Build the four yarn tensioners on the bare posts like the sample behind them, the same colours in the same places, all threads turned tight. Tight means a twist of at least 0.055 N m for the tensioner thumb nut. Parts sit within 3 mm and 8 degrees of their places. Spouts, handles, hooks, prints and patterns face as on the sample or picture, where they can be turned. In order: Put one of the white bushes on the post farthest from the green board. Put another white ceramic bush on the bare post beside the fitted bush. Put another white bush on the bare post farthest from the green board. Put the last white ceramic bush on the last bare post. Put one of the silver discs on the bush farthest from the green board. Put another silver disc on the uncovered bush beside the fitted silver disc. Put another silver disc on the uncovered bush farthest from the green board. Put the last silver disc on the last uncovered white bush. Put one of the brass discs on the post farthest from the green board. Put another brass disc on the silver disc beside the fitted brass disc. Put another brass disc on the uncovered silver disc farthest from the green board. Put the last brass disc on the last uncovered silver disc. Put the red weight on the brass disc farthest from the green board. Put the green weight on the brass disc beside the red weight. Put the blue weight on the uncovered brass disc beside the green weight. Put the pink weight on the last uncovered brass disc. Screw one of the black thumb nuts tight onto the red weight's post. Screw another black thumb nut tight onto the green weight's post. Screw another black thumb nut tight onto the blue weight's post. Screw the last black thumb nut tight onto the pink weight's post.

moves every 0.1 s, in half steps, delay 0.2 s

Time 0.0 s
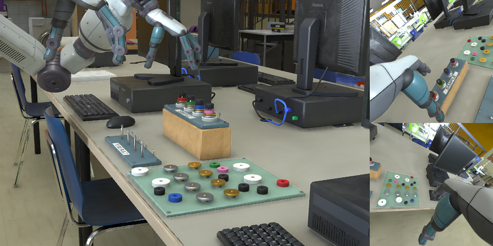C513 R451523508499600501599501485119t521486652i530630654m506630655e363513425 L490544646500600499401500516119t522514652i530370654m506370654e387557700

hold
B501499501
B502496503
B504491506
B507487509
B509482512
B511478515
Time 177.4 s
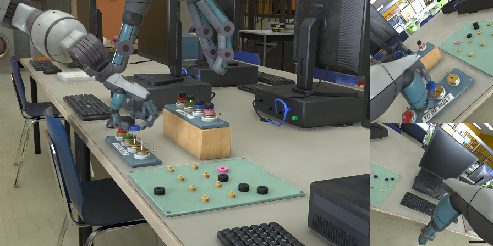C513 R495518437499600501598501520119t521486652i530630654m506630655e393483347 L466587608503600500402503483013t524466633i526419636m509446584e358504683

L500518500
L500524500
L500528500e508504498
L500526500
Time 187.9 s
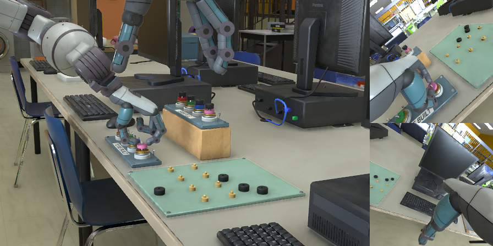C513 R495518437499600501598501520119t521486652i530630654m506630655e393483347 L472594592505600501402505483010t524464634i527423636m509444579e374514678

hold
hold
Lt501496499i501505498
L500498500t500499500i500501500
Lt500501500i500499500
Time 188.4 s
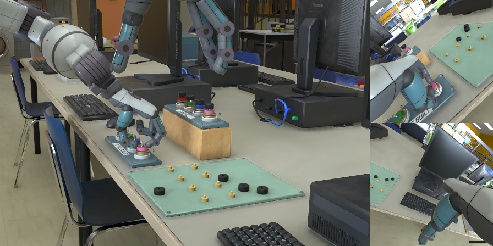C513 R495518437499600501598501520119t521486652i530630654m506630655e393483347 L472595592505600501402505483010t524464634i527423636m509444579e374514678

L500494500
L500486500t500502500i500498500e501488503
L500474500t500504500i499494500m500501505e500484504
L505456496t500505500i499493499m500500507e502482505
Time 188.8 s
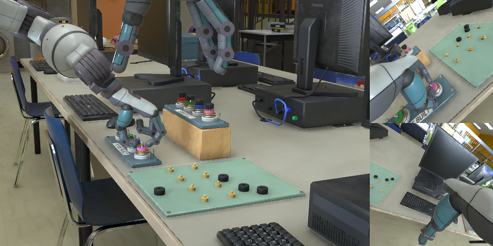C513 R495518437499600501598501520119t521486652i530630654m506630655e393483347 L472593592505600501402505483012t524465634i527422636m509444579e374513678

L513446489t500503499m500500507e513482500
L543452467t500500499m500500507e552492485
L570472443500502500500m500501506e587508466
L588492427m500501505e606520451
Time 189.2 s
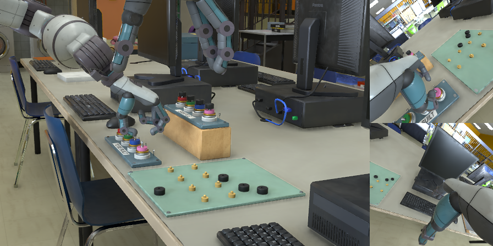C513 R495518437499600501598501520119t521486652i530630654m506630655e393483347 L476583590505600501402505483019t524469633i526416635m509444587e378510677

L593504425500502500500e606522444
L591508424500504500500e602522439
L589506428m500500501e594520435
L588506427500502500500e590518431
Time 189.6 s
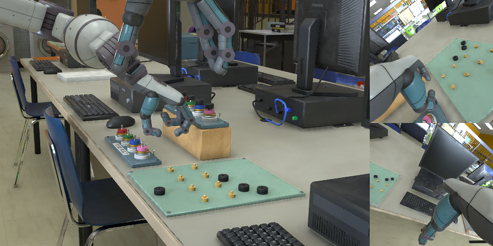C513 R495518437499600500598501520119t521486652i530630654m506630655e393484347 L492583576504600501401504485017t524468633i526415635m509445592e395513669

L590508426500502500500e585516428
L590514426500504500500e580516425
L587520429e572518426
L570532443499504497500e555520437
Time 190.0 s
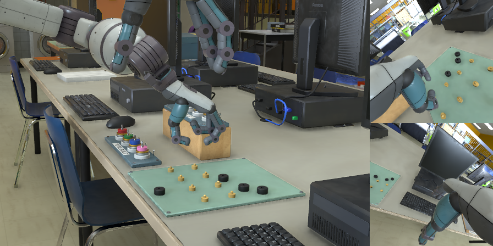C513 R495518437499600500598501520119t521486652i530630654m506630655e393483347 L511585560503600501401503487017t524468633i526415635m509445593e415517655

L549542461
L528540481499502497500
L513532493
L503522499
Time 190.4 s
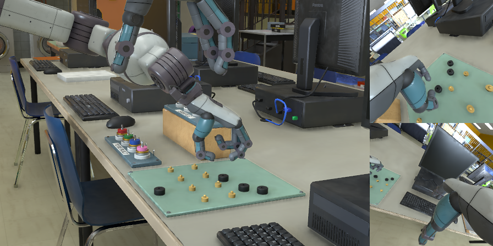C513 R495518437499600501598501520119t521486652i530630654m506630655e393484347 L524591549503600500401503489017t524468633i526415635m509445593e427521641

L500512500500502500500
L500504500
hold
hold
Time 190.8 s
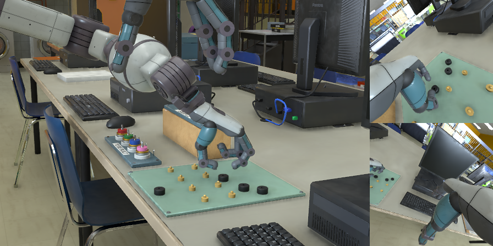C513 R495518437499600501598501520119t521486652i530630654m506630655e393484347 L525595549503600500401503490017t524468633i526415635m509445593e428524639

L497514501
L498528499
L498534499e498512495
L500530500e498510495
L500522500e497508496
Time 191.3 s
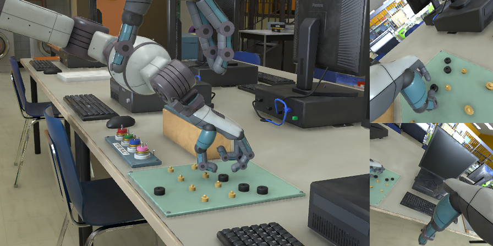C513 R495518437499600501598501520119t521486652i530630654m506630655e393484347 L525599549503600500401503490017t524468633i526415635m509445593e427526638

L498514499e498506499
hold
hold
hold
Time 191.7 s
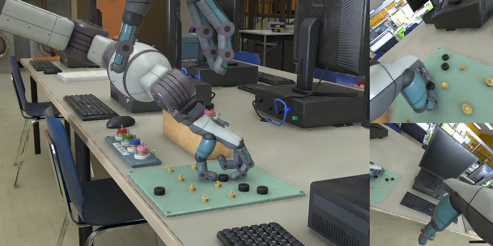C513 R495518437499600501598501520119t521486652i530630654m506630655e393483347 L525603549503600500401503490017t524468633i526416635m509445593e427527638

Li499500500
Lt501499500i500502500
Lt500496500i500505500
hold
Lt500496500i500505500
Li500504500
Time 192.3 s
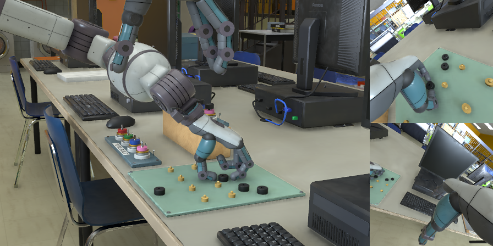C513 R495518437499600501598501520119t521486652i530630654m506630655e393483347 L525603549503600500401503490015t524467633i526417635m509445593e427527638

Lt500500501i500501500
Lt500501500m500500499
Lt500499499i500502499m500501496
hold
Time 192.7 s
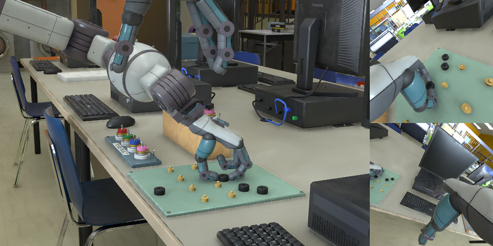C513 R495518437499600501598501520119t521486652i530630654m506630655e393483347 L525603549503600500401503490011t524464633i526421635m509445593e427527638

L502500501t501497499i501504499m500500496
L502496501m500500496
L500492500m500500496
L500488500i500503499m500500496
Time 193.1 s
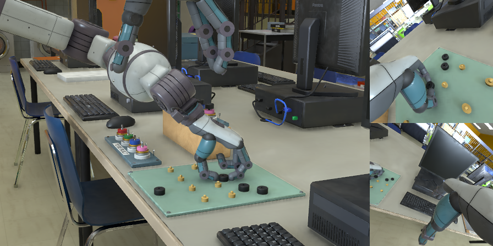C513 R495518437499600501598501520119t521486652i530630654m506630655e393483347 L525603549503600500401503490010t524464632i526422635m509446588e427527638

L500484500t500497499m500500496
L500480500i500504499m500500496
L500486500
Lm500499497
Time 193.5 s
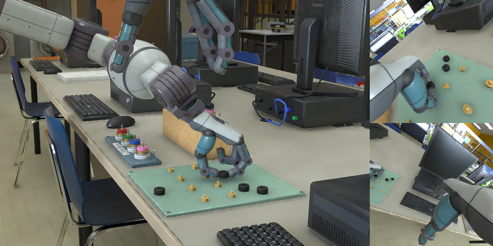C513 R495518437499600501598501520119t521486652i530630654m506630655e393483347 L525600549503600500401503490009t524464633i526422635m509446583e427526638

hold
hold
L500488500
L499472502
L494452506e499474515
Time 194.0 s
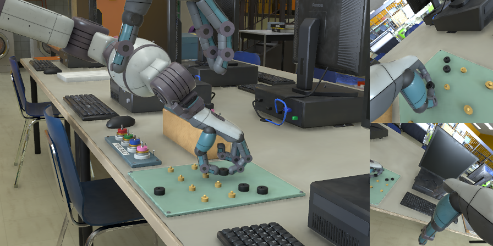C513 R495518437499600501598501520119t521486652i530630654m506630655e393483347 L525599549503600500401503490010t524464633i526423635m509445580e427525638

L486442517500498500500e494466524
L467446544e472466546
L447462567e447474567
L437478582500498500500e432480575
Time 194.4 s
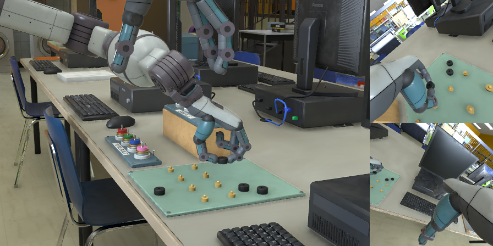C513 R495518437499600501598501520119t521486652i530630654m506630655e393483347 L523589551503600500401503490010t524464633i526423635m509445580e425519644

L432490586e423484574
L432498586e418486571
L432500586499498502500e413486568
L432500586e411482563
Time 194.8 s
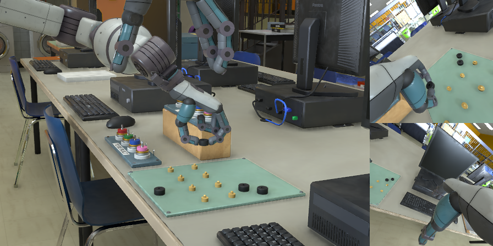C513 R495518437499600501598501520119t521486652i530630654m506630655e393483347 L511584566504600500401504489010t524464633i526423635m509445580e413516656

L432500586e408478559
L431500585501498503500e410476553
L431500585e404474550
L432500586e399472547
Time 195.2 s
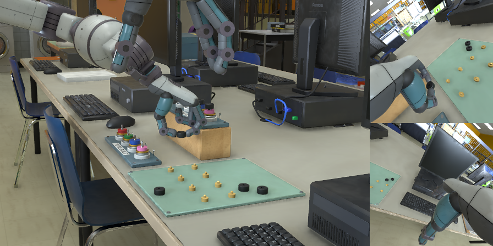C513 R495518437499600501598501520119t521486652i530630654m506630655e393483347 L497584584504600500401504488010t524464633i526423635m509445580e395512670

L432500586500498500500e397470542
L432500586
L432498586499498502500
L432498586
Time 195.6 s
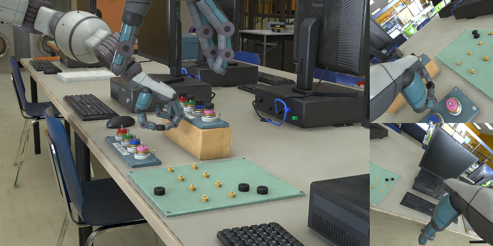C513 R495518437499600501598501520119t521486652i530630654m506630655e393483347 L483584602504600501401504486010t524464633i526423635m509445580e374507680

L433498584
L432500586500498500500
L434498583
L442500573
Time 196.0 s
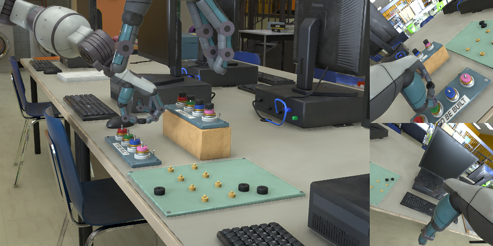C513 R495518437499600501598501520119t521486652i530630654m506630655e393483347 L469584620503600500401503486010t524464633i526423635m509445580e351500685

L454500559499498502500
L468500542
L478500527502498501500
L490500515
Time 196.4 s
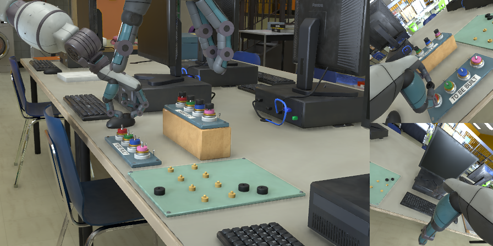C513 R495518437499600501598501520119t521486652i530630654m506630655e393484347 L456584636504600500401504484010t524464633i526423635m509445580e332493686

L495500509
L498500504
hold
hold
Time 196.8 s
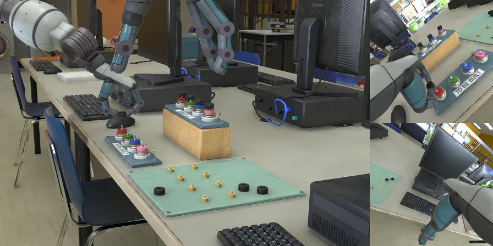C513 R495518437499600501598501520119t521486652i530630654m506630655e393484347 L454584640504600501401504484010t524464633i526423635m509445580e328491686

hold
L501508498
L501516498
L499522497
L498520499
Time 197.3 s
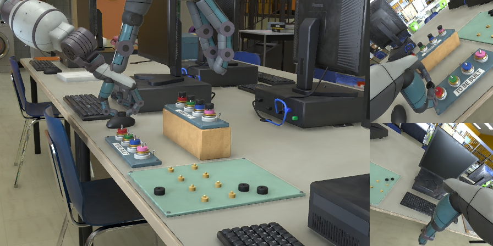C513 R495518437499600501598501520119t521486652i530630654m506630655e393484347 L453585640503600501401503484010t524464633i526423635m509445580e329492686

L500518500
L500514500
L500514500
L500514500
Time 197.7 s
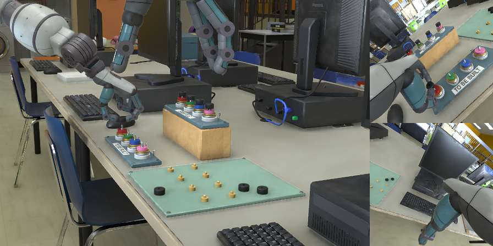C513 R495518437499600501598501520119t521486652i530630654m506630655e393484347 L453588640503600501401503484010t524464633i526423635m509445580e329493686

L500512500
L500510500
L500508500
L500506500
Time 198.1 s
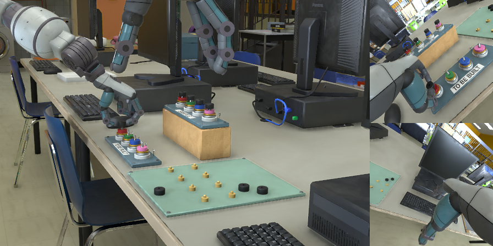C513 R495518437499600501598501520119t521486652i530630654m506630655e393484347 L453591640503600501401503484010t524464633i526423635m509445580e330494686

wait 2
L500504500t500499500i500502499
L501506498t500500501i500501500
L507506488t500501500i500499500
L511506479
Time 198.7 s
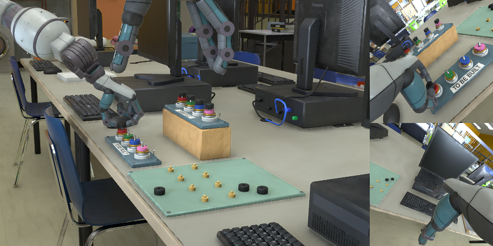C513 R495518437499600501598501520119t521486652i530630654m506630655e393484347 L453592640504600501401504483010t524464633i526423635m509445580e331494686

L520506479t501502500i500498500
L526502489e527508501
L510500503t501503499i500497500e509498500
L491500516e488488500
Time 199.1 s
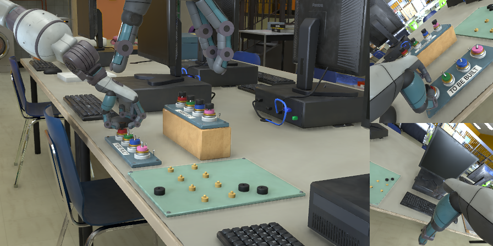C513 R495518437499600501598501520119t521486652i530630654m506630655e393484347 L456593637503600501401503484013t523467633i526421635m509445580e334496686

L486500526
L493498535
L504500534t498499499
L507500529t498498499
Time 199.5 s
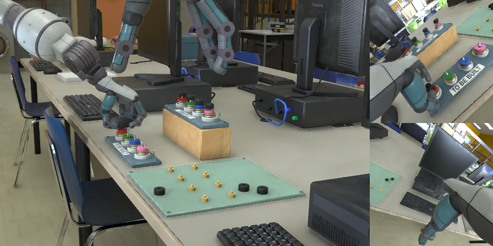C513 R495518437499600501598501520119t521486652i530630654m506630655e393483347 L455593640504600501401504483017t525470633i526419635m509445580e333494686

L482500513
L455498496
L467498485t500499501i499499500m500501504
L499498481m500500507
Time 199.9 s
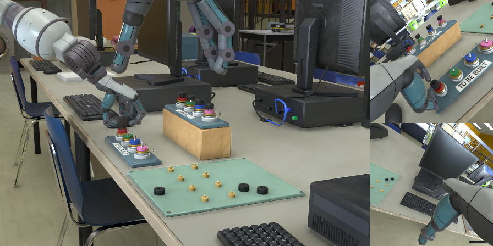C513 R496518437499600501598501520119t521486652i530630654m506630655e393483347 L451593644503600501401503484016t523468632i526419635m509445580e328492686

L515502472t501499501i500500499m500500507
L512502466m500500505
L499500465i500502499
L491498470i500502499
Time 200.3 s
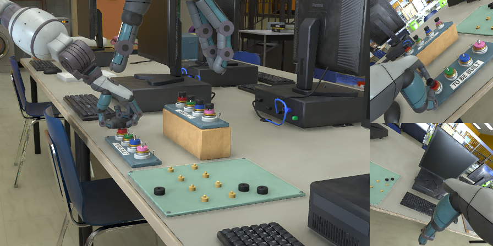C513 R495518437499600501598501520119t521486652i530630654m506630655e393483347 L452593640503600501401503483017t524467633i525415635m509445586e329493686

L518500487i500503500
L547500505
L534502516i500501500m500500502
L500502521i500499500m500500503
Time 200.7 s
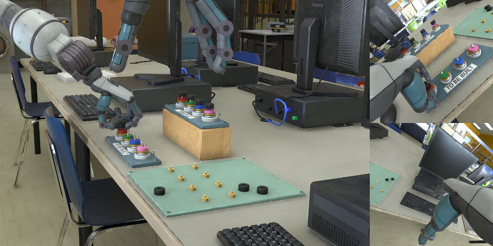C513 R495518437499600501598501520119t521486652i530630654m506630655e393483347 L455593636503600501401504483015t524467633i526418635m509446588e335495686

L485500528m500500503
L487500536t497499500
L503502536t497498500
L511502531t497498499
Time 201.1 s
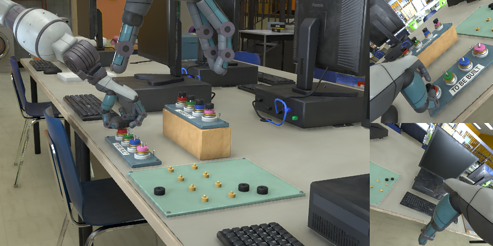C513 R495518437499600501598501520119t521486652i530630654m506630655e393483347 L455593639503600501401503483016t526468634i526417635m509446591e333495686

L483500514
L455498496
L466498484t501500500
L499498481m500500501
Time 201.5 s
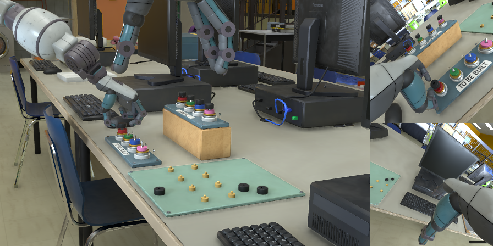C513 R496518437499600501598501520119t521486652i530630654m506630655e393483347 L453593644503600501401503484014t523466633i526417635m509446591e330493686

L517502473
L512504466
L496502466i500503499
L490498472
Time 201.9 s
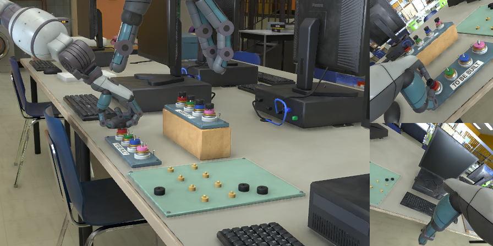C513 R495518437499600501598501520119t521486652i530630654m506630655e393483347 L452593639503600501401503483015t524466633i525416635m509446592e330494686

L518498487
L547500505i500502500
L534502516
L500502521i500499500
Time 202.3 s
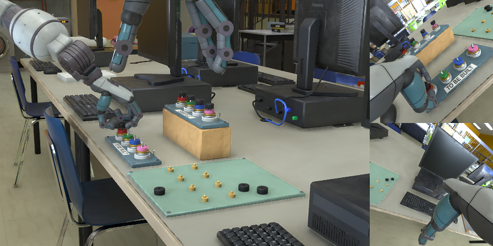C513 R495518437499600501598501520119t521486652i530630654m506630655e393483347 L455593636503600501401503483014t524466633i526418635m509446592e334496686

L485498528i500499500
L490500535
L505502537t497499500
L510502533
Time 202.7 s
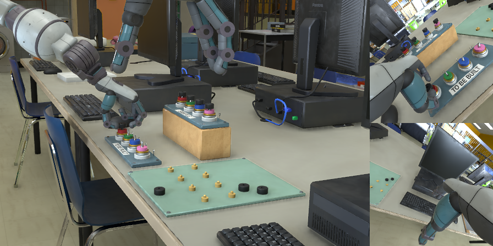C513 R495518437499600501598501520119t521486652i530630654m506630655e393483347 L454593640503600501401503483016t525468634i526417635m509446592e332494686

L483500514t499498499
L453500495
L466498484t501500500m500500501
L499498481
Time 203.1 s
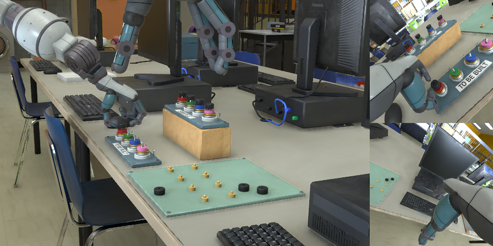C513 R496518437499600501598501520119t521486652i530630654m506630655e393483347 L451593644503600501401503484015t523466633i526417635m509446592e328492686

L517500473
L514502466
L498500467i500503499
L491498470i500503499
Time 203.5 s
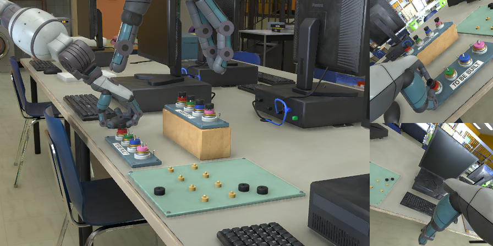C513 R495518437499600501598501520119t521486652i530630654m506630655e393483347 L452593639503600501401503483016t524467633i525415635m509446593e330494686

L518498487e524506502
L547500505e542506502
L534500516i500500501e522502501
L500502521
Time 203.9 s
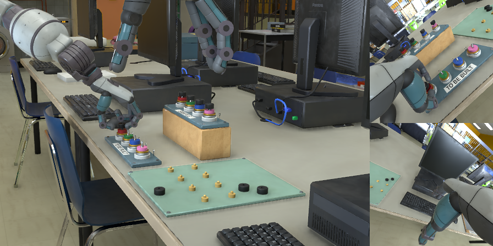C513 R495518437499600501598501520119t521486652i530630654m506630655e393483347 L455593636504600501401504483015t524467633i526418635m509446593e335495686

L482500529i500499500
L487500536
L503502536t497498499
L515502531
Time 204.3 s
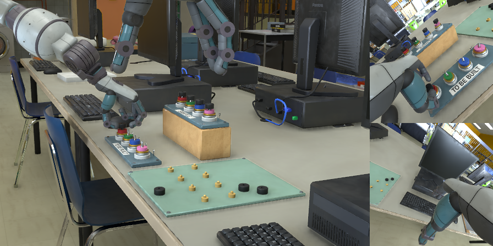C513 R495518437499600501598501520119t521486652i530630654m506630655e393483347 L454593640503600501401503483016t526468634i526417635m509446593e333494686

L515502519t499498499
L506500506t500498499
hold
hold
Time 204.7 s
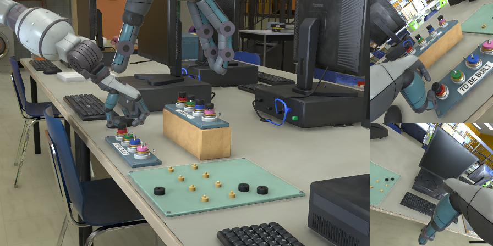C513 R495518437499600501598501520119t521486652i530630654m506630655e393483347 L457593645503600501401503484015t522467633i526417635m509446593e332494686

L469498494t502498500
L445496488t502499500
L463496484
L500498479t501501500
